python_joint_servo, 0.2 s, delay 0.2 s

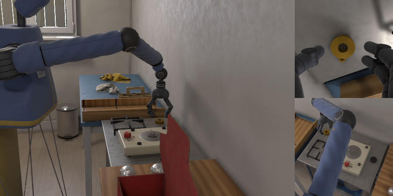R joints 103 -19 -120 66 -63 25 9, 753 353 61, 0 -1 -100, -98 20 0, 74, tips 0 -49 176, 15 48 178, -15 48 178. Torso joints 687. Camera 776 -1633 768, -5 96 -29, 100 6 3
arm.servo_j([1.803, -0.336, -2.089, 1.153, -1.106, 0.433, 0.164])
arm.gripper.move(0.074)
arm.move_thumb(0.000, -0.049, 0.176)
arm.move_index(0.015, 0.048, 0.178)
arm.move_middle(-0.015, 0.048, 0.178)
torso.move(0.687)

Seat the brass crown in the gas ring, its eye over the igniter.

arm.servo_j([1.797, -0.344, -2.095, 1.143, -1.100, 0.427, 0.164])
arm.move_thumb(0.000, -0.050, 0.176)
